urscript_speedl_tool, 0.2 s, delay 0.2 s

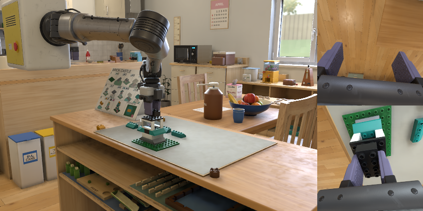R -28 269 1219, 0 100 0, 74 0 67, 30. L -548 80 1933, 0 100 0, 62 0 -78, 94. Base. Camera 413, 0 20 98, 100 1 0

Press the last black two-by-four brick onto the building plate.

speedl(in_tool([-0.005, 0.002, 0.005, 0.00, 0.00, 0.00]), a=5) # right
rq_move(204) # right
speedl(in_tool([0.000, 0.000, 0.000, 0.00, 0.00, 0.00]), a=5) # left
rq_move(0) # left
set_base([0.000, 0.000, 0.00])
